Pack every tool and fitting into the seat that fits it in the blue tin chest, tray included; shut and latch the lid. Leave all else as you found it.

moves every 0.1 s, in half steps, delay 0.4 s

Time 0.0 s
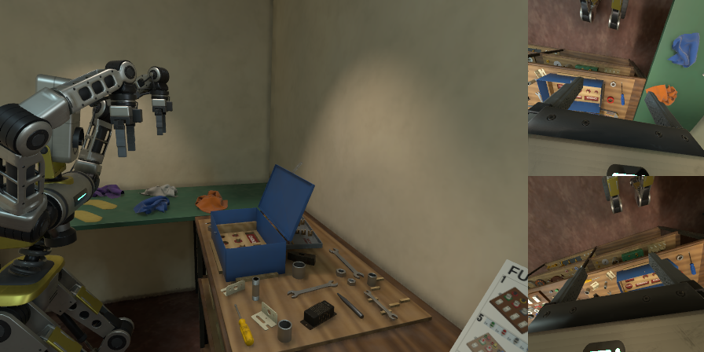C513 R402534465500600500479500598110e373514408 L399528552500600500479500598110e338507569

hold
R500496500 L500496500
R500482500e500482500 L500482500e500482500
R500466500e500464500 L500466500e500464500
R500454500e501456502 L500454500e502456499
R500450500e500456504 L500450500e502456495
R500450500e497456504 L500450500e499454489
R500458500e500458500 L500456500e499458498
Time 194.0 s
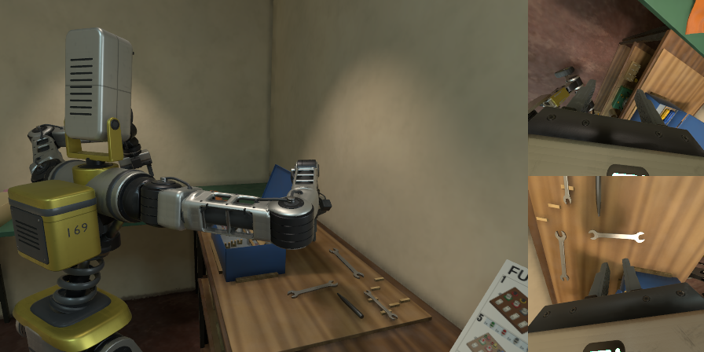C513 R536599458508600504421508439024e512554388 L381577540513597522585478548070e302532525

R587538463491520500500e512504535
R587540463491520500500e512502544
R586542466492520498500e511512555
R581544469492518498500e510518565
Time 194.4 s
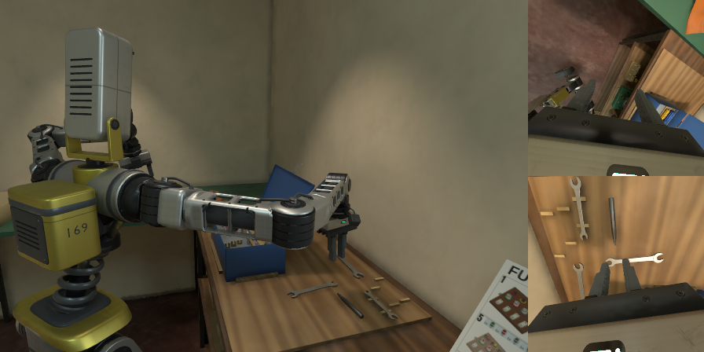C513 R556607450506600497412504452024e513555390 L381577540513597522585478548070e302532525

R558548476493514499500e506518562
R535546486495510498500
R516530496
hold
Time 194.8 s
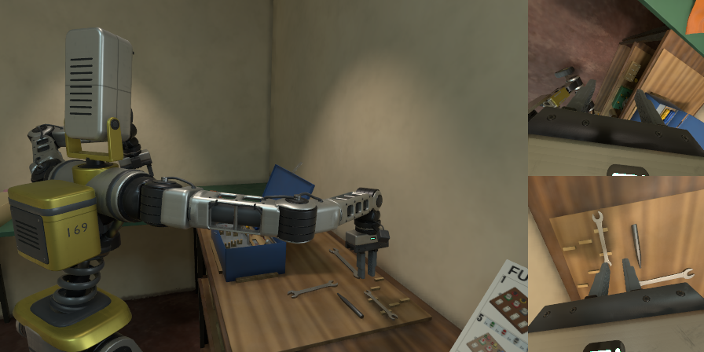C513 R575616441504599490406500466024e516557400 L381577540513597522585478548070e302532525

hold
hold
hold
hold
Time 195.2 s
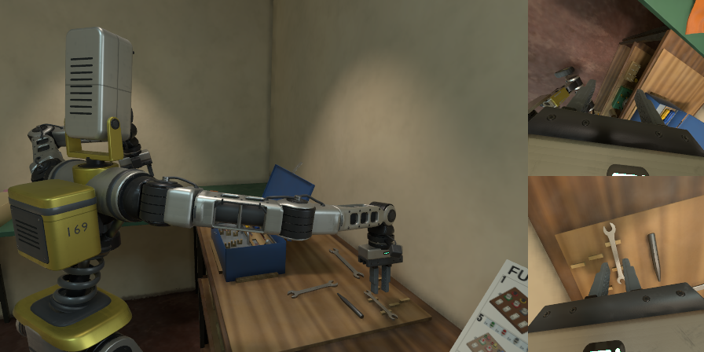C513 R581624438504599486404499471024e517561411 L381577540513597522585478548070e302532525

R501500502
hold
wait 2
R498514501
R498532501
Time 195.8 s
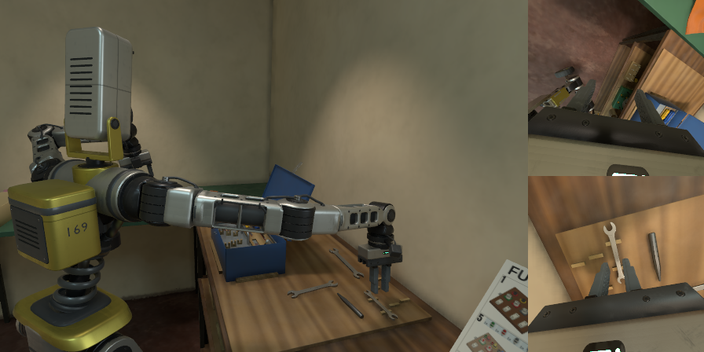C513 R581624438504599486404500471024e517561411 L381577540513597522585478548070e302532525

R499540503
R498536501
R498528501
R500520500
hold
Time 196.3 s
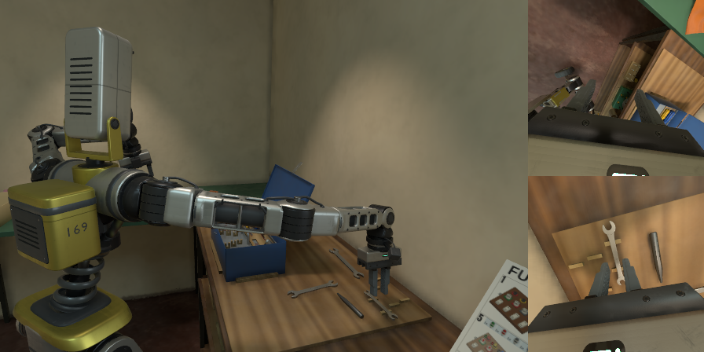C513 R581627439504599486404500471024e517562411 L381577540513597522585478548070e302532525

R500504500
hold
hold
R500498500500500500476 L500500500500500500460
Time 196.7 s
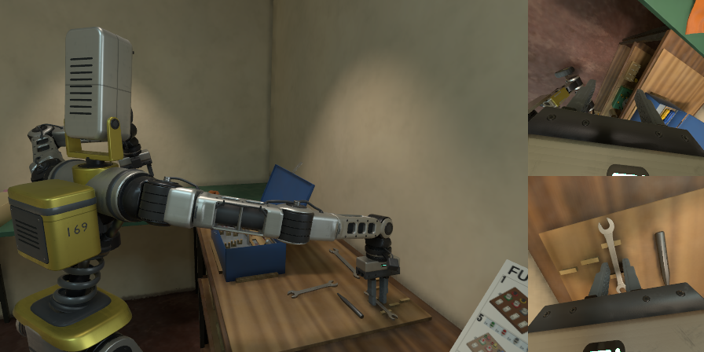C513 R581634439504599486404500471024e516565413 L381577540513597522585478548070e302532525

L500500500500500500460
L500500500500500500460
L500500500500500500481
R500500500
